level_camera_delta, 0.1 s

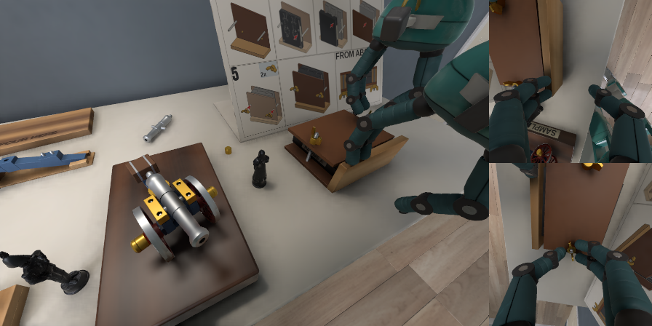R 217 143 278, 1 100 -1, -64 1 77, 13, tips 0 -16 145, 12 15 146, -12 14 146. L 171 163 140, -10 97 21, 44 24 -87, 57, tips 0 37 146, 12 -37 146, -12 -37 146. Base. Head 15 45. Camera 226, 0 71 71, 100 0 0

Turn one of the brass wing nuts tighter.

R500509504500518502501t500500500i500500501m500501500 L499512501496500499498t500500500i500504501m500502502 B500500500 E501500
